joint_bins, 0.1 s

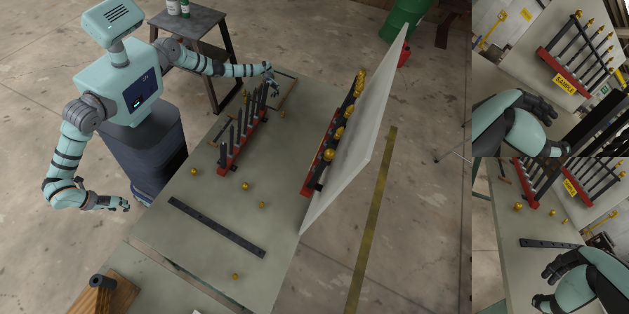R joints -5 45 46 128 129 -128 22, 299 -422 142, 0 0 -100, 82 57 0, 24, tips 13 21 104, 20 57 105, 5 58 105. L joints 30 43 27 44 147 -110 35, 507 445 114, 0 -100 -1, -100 0 3, 33, tips 12 -17 105, 20 -63 106, 5 -61 105. Torso joints 264. Base. Camera 805 -524 1015, -24 49 -84, 88 48 4

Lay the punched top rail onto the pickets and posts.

128 128 128 128 128 128 128 76 128 128 128 128 128 128 128 128 128 128 128 128 128 128 128 128 150 128 135 127 127 121 127 128 136 114 128 128 128 128
